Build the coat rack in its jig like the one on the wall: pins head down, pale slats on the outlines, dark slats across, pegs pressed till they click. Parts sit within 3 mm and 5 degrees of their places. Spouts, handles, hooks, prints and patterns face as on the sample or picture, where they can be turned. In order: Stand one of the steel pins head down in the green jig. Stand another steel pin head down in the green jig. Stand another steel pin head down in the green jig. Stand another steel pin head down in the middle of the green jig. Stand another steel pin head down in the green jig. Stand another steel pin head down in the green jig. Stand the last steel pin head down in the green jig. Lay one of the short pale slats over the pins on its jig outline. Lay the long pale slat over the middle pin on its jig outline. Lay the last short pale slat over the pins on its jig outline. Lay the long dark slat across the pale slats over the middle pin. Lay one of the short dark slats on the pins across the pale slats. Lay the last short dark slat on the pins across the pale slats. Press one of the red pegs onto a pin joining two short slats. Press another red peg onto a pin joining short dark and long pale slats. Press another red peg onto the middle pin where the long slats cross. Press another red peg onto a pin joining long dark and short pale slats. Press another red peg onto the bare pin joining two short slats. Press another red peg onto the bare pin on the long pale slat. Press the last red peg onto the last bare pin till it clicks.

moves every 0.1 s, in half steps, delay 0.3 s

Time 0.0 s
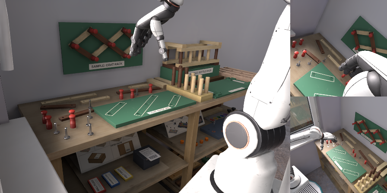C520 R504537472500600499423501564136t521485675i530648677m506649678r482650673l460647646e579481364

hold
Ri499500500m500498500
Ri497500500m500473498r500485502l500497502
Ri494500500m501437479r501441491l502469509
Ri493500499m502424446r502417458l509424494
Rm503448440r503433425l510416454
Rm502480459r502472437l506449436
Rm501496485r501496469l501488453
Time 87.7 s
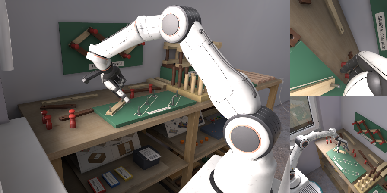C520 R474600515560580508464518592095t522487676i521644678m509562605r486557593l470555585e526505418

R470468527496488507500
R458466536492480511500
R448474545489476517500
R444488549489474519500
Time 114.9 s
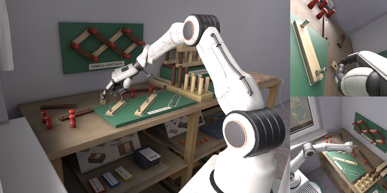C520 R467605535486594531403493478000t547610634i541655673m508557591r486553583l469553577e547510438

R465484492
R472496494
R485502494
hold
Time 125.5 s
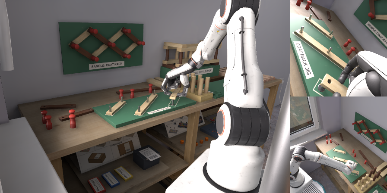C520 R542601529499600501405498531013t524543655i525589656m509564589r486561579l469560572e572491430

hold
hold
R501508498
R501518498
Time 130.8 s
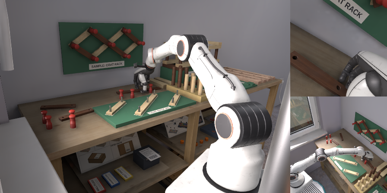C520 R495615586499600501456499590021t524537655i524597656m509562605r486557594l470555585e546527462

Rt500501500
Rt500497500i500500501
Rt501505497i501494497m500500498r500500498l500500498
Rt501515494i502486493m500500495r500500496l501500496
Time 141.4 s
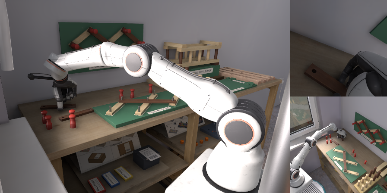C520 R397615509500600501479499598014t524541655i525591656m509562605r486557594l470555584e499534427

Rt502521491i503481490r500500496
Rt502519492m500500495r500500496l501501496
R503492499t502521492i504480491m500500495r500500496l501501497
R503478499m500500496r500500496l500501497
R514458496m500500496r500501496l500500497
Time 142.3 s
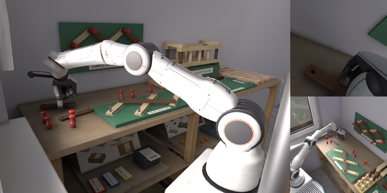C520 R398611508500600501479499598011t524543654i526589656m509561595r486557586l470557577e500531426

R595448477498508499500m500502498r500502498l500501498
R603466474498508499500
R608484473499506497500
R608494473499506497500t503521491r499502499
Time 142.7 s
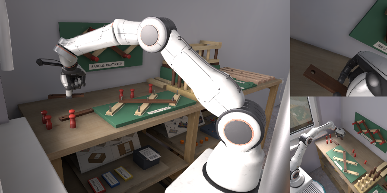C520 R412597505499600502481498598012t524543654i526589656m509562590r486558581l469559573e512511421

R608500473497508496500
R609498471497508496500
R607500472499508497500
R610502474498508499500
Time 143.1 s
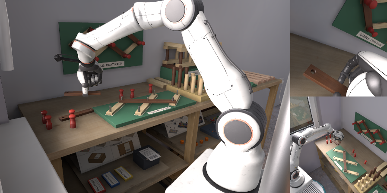C520 R435592499499600502486498599012t524543654i526589656m509564589r486560580l469560572e528495413

R607506474498506499500
R606512473499506497500
R604518472499506497500
R585520478
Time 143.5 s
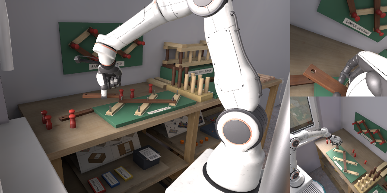C520 R458592493499600502492498600012t525543654i526589656m509564589r485561579l469560572e544486405

R559518484
R534514491
hold
R503500499
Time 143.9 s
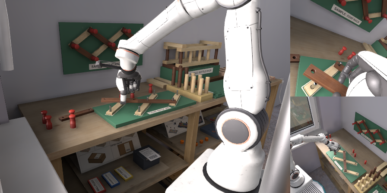C520 R479596487499600502495498600012t525543654i526589656m509564589r485561579l469560572e557482397

hold
hold
hold
hold
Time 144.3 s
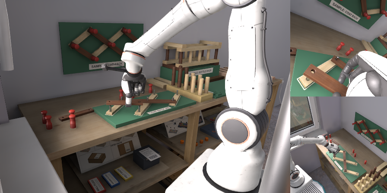C520 R484598486500600501495499600012t525543654i526589656m509564589r485561579l469560572e559481396

R500500500
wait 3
R503504499500504500500
R503508499500508500500
R501512498
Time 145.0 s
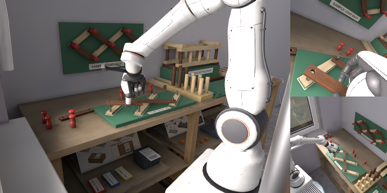C520 R484598486500600501495499600012t525543654i526589656m509564589r485561579l469560572e559481396

R501516498
R503522499
R503528499
R503528499
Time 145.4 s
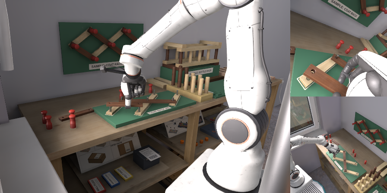C520 R484600486500600501499499600012t525543654i526589656m509564589r485561579l469560572e558481397

R500522500
R500510500
hold
R503498499
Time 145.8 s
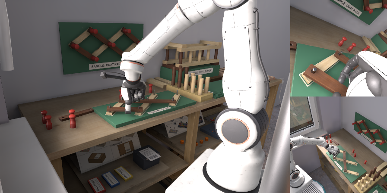C520 R484606486500600501499499600012t525543654i526589656m509564589r485561579l469560572e555482399

hold
Rt503516494i502485493
R500500500t501505498i501494498
R500502500t500499500i500501500
Rt500499500
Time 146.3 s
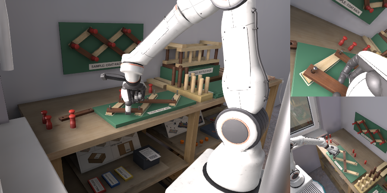C520 R484607486500600501499499600012t525543654i526589656m509564589r485561579l469560572e555482399

Rt500498500i500502500
Rt500498500i500502500
R501496498t499495501i499506500m500499502r500499502l500499502
R496482500t499496500i498505500m500499508
R486468501499498502500t499498500m500499508r500497508l501497507
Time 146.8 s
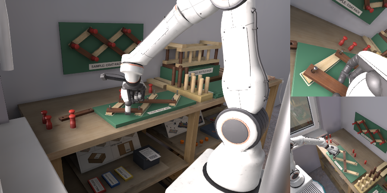C520 R484607486500600501499499600015t525541654i526591656m509564589r485561579l469560572e554482400

R459458500500490500500m500500509r500498505l501498504
R434456500500480500500m499500508r501496506l501498507
R418466501500472500500m499500506r501498505l501499506
R413478500500466500500m500500504l501499506
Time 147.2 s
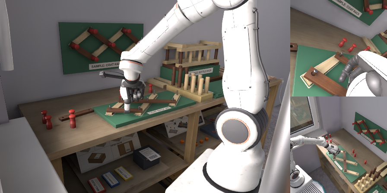C520 R482604486499600501498499600022t524536655i524596656m509562596r486559583l469558575e555482399

R413490500500464500500r500500503
R413496500499464502500r499501502
R413498500499464502500r499501502
R412498502501462503500
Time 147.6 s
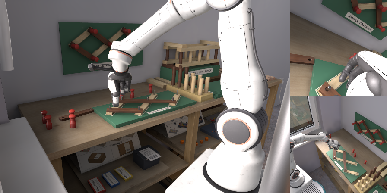C520 R465597486500600501479499598022t524536655i524596656m509562605r487556591l470555583e551483401

R413506500500464504500
R416516500500464504500
R422532501501466503500
R430544503501472503500
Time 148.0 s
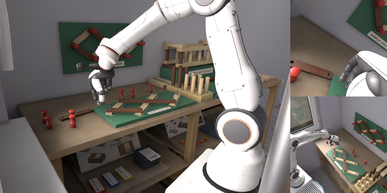C520 R446597486501600501453500588022t524536655i524596656m509562605r486557593l470555585e542487406

R444544502500482504500
R465532501500492504500
R485516499
hold
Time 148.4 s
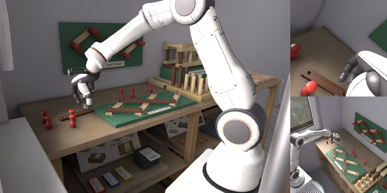C520 R428604486501600501433501574022t524536655i524596656m509562605r486557593l470555585e531493413

hold
hold
hold
R502498501
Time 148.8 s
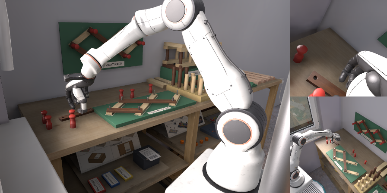C520 R423608486500600500430500571022t524536655i524596656m509562605r486557593l470555585e527496415

hold
R502498501
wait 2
R503508499
R504520500
R503524499
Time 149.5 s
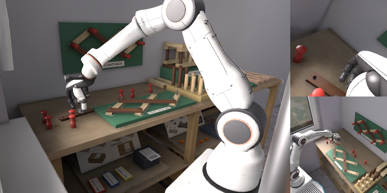C520 R423608486500600500430499571022t524536655i524596656m509562605r486557593l470555585e527496416

R502520501
R503516499
R503514499
hold
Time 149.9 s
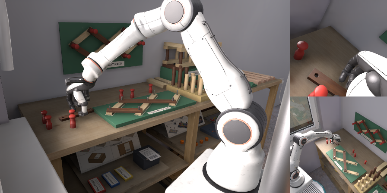C520 R423613486500600500430500571022t524536655i524596656m509562605r486557593l470555585e526497416

hold
Rt501503500i500498501
Rt501505500i500496501
hold
Rt500503500i500495500
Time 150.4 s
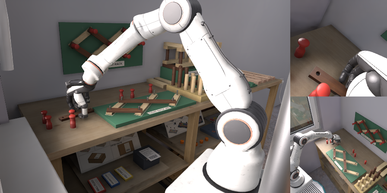C520 R423615487499600501430499571021t524536655i524596656m509562605r486557593l470555585e525498417

Ri501495500
Rt500502500i501495500
Rt500501499i501497499m500500499l500500499
Rt501510495i502490495m500500496r500501497l501501497
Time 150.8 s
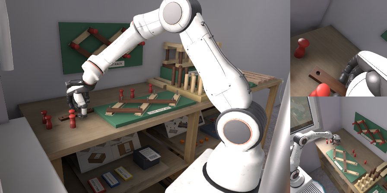C520 R423615487499600501430499571015t525541655i524592656m509562605r486557593l470555585e525498417

Rt502518492i503483491m500499495r500500496l501501496
Rt502519492i503482491m500500495r500500496l501501496
R503498499t502521492i503480491m500500495r500500496l501501496
R502486501m500500496r500501496l501501497
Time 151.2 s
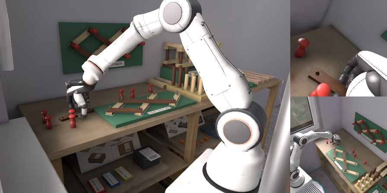C520 R423615487499600501430499571013t525542654i525589655m509562604r486557592l470556584e525498417

R505470503m500500496r500501496l500501497
R526454514502502501500t502521491m500500496r500501496l500501497
R553446529500504500500m500500496r500501496l500501497
R576442544500508500500m500500496r500501496l500501497
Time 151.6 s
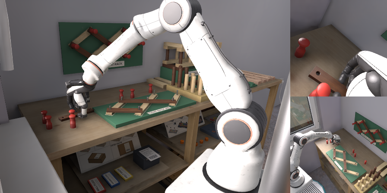C520 R424614486500600500430500571011t525543654i525589656m509562597r486557587l470557578e526498417

R590444552498512499500
R596452555498518499500t497520491m500501497r499502498l500501498
R597464553498520499500
R594474553499520497500
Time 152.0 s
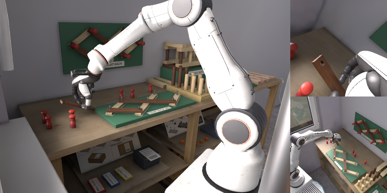C520 R431602491498600501432498574011t529543654i525589656m509562592r486558582l469559574e533493414

R597478555501520498500t501516494i502486495m500501500r500502499
R600488554501522498500t501510497m500501500
R597494553501522498500t499491506i498507507m500499517r500497514l501496512
R559498534t499496505i499502506
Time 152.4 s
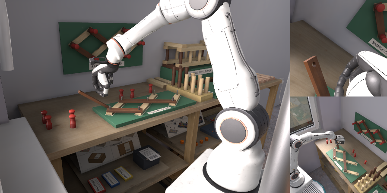C520 R451594503499600500443499582000t526557648i528574649m509563589r486560580l469560573e544488413

Rt499501503i499501504
R503500499i500496501
R501500498501502498500t500505500
R503498499t501508496i502492495m499500498r500500498l501500498
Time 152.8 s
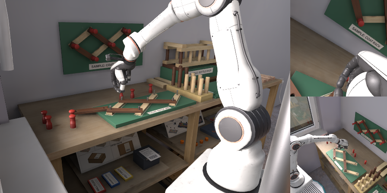C520 R469592514498600501455499589000t525553654i526578656m509561603r486557591l469556582e550486412

Rt502515492i503485491m500499495r500500496l501501496
R497496496t502511494i503488493m500500497r500500497l501500497
R485492490t501500498i500499497m500500499r500500499l501500500
R469486478501504498500t499485502i496515500m500500503r500500503l500500502
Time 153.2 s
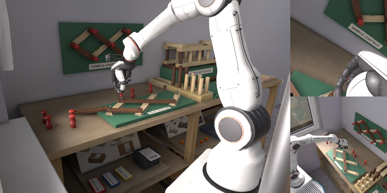C520 R469592514499600501456499590000t524558655i527575657m509562605r486558593l470556584e549486412

R448482462504512497500t499477503i495523501m500500504l500500503
R431484451507520495500t499480503i496520502r500500503
R421492445508524493500
R417502443509526491500t500497499i499502500
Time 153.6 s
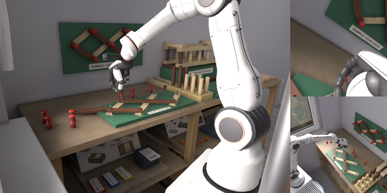C520 R466591511500600501457499590000t525555653i528578655m509561603r486557591l470556582e548486412

R419516444509526491500t500500498
R427534451508526490500
R444556460507522492500i500499500
R459568471506518494500t500501500
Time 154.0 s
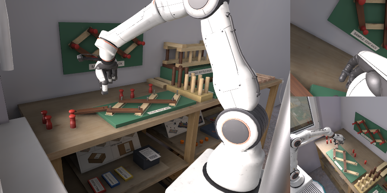C520 R450589501505600507473495596023t524536656i524598657m509562606r486557594l470556584e539489409

R474558481504510497500
R485538490501504498500
R496514495
hold
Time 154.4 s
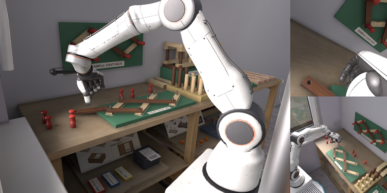C520 R437600492513599511490490599022t524536654i524597657m509562606r486557594l470556584e523497411

hold
hold
R506510501
R507520504
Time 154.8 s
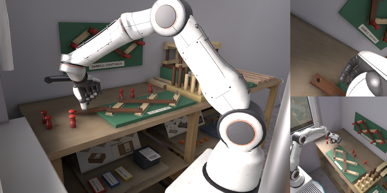C520 R435605491514598511491490599021t524537654i524597657m509562606r486557594l470556584e519500411

R507522504
R505518503
R504516500
R504512500
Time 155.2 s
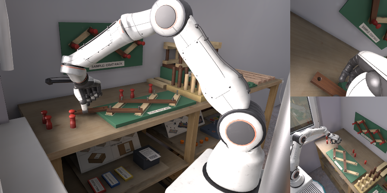C520 R435608491514598511491490599021t524537654i524597657m509562606r486557594l470556584e519501412

R502506501
R502500501
hold
hold
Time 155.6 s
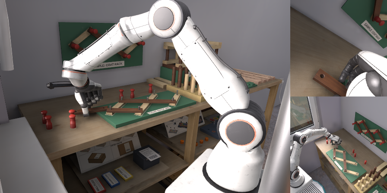C520 R436612491514598511491490599021t524537654i524597657m509562606r486557594l470556584e518501412

Rt500504500i500495499
hold
Rt500504500i500495500
Ri500495500
Rt500502500
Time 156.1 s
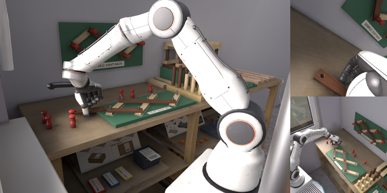C520 R436612491514598511491490599020t524538654i524595657m509562606r486557594l470556584e518502412

Rt500501499i500497499m500500499r500500499
Rt501509496i502490495m500500496r500500496l500500497
Rt502518493i504482491m500499495l501500496
R503490499t502520492i504481490m500500495r500500496l501501496
R502478501t502521491i503480490m500500495r500500496l501501496
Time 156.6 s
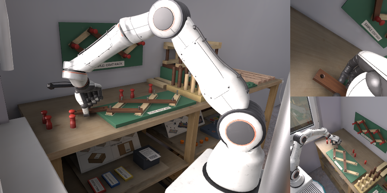C520 R436612491514598511491490599014t524541655i525590657m509561605r486557594l470556584e518502412

R511466506t502521492i503479490m500500495r500500496
R526458514499500502500t502520492m500500496r500501496l500501497
R548452529m500500496r500501496l500501497
R567448541499500502500m500500496r500501496l500501497
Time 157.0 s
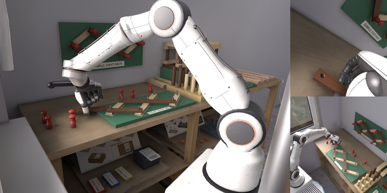C520 R436610491514598511491490599011t524543653i525589656m509561599r486557588l470557579e518501412

R581448549498502504500
R588454552498502504500m500501497r500501497l500501497
R593466555496502503500
R591480554495502504500m500502498r499502498
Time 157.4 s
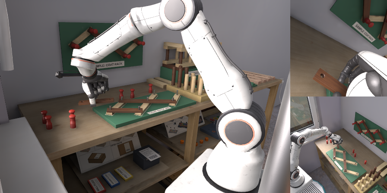C520 R445600497512599511491490599010t524543653i526589656m509561593r486558583l470558575e527495412

R594490558
R594494558498502504500
R595498556498502504500
R596498557498502504500
